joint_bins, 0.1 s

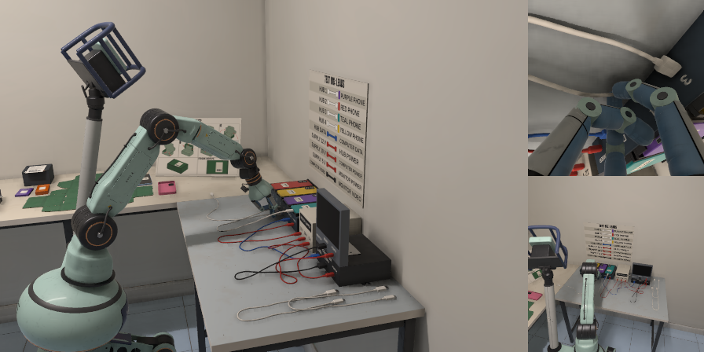R joints -19 20 91 -20 34 31, 594 164 20, 41 1 -91, 91 2 41, 11, tips 0 28 100, 4 2 143, -8 3 145. Torso joints 74. Base. Camera 170 -1496 710, 22 93 -30, 97 -24 -2

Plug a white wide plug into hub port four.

128 128 128 128 128 128 24 128 128 128 128 128 128 128 128 128 128 128 128 128
